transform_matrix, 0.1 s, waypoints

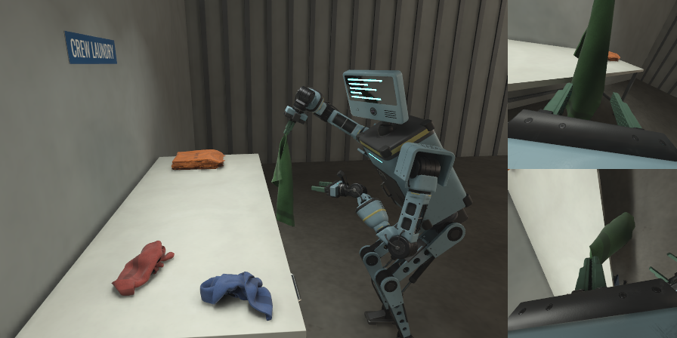R 579 -179 1146, 44 -8 -90, -90 -5 -44, 3. L 436 -56 889, 76 -65 -8, -65 -76 0, 70. Base. Camera 823 1559 1489, -4 -95 -29, -100 5 -2
right matrix: 0.009 -0.899 0.438 0.579 -0.996 -0.047 -0.076 -0.179 0.089 -0.436 -0.896 1.146; gripper: 0.003
left matrix: 0.064 -0.648 0.759 0.436 -0.054 -0.761 -0.646 -0.056 0.997 0.001 -0.083 0.889; gripper: 0.070
base: 0.000 0.000 0.000

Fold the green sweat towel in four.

right matrix: -0.086 -0.899 0.429 0.581 -0.996 0.062 -0.068 -0.175 0.035 -0.433 -0.901 1.142; gripper: 0.000
left matrix: 0.065 -0.622 0.780 0.438 -0.051 -0.783 -0.620 -0.061 0.997 0.001 -0.083 0.887
